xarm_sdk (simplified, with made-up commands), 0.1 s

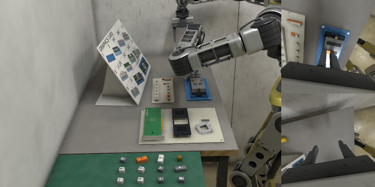R 560 -214 121, 0 0 -100, -88 -48 0, 67. L 382 52 56, 1 0 -100, -88 -48 0, 12. Base. Camera -186 1391 722, 48 -75 -46, -86 -51 -7
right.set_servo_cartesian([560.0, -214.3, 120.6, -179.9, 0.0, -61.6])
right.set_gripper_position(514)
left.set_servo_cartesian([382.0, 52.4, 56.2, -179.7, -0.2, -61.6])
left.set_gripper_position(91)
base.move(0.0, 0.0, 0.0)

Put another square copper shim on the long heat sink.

right.set_servo_cartesian([560.0, -214.3, 120.6, -179.8, 0.1, -61.6])
left.set_servo_cartesian([382.0, 52.3, 56.3, -179.7, -0.2, -61.6])
left.set_gripper_position(207)
base.move(-0.1, 0.0, 0.0)
